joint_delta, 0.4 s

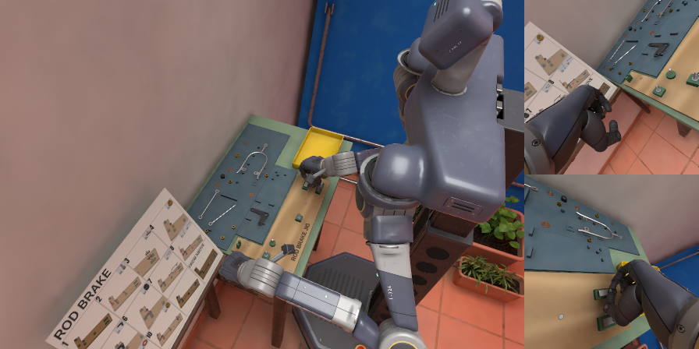R joints -16 -16 -32 114 -48 -91 76, 309 -97 18, 6 -2 -100, 82 -56 6, 0, tips 18 34 106, 20 54 108, 6 45 63, -10 43 56, -22 42 51. L joints -66 -51 76 111 66 -59 -29, 361 339 65, 0 0 -100, -91 42 0, 8, tips 18 -30 106, 18 -64 108, 6 -43 74, -10 -40 66, -22 -39 60. Torso joints 656. Base. Camera 138 705 1005, 26 -59 -76, -92 -39 0

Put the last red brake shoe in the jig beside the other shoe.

R501501500499501500499508t500495500i498510500m500498509r500498507l501498506 L500500500500500500500501t501500500i501501500m500500500r500500499l500500499 B500500500
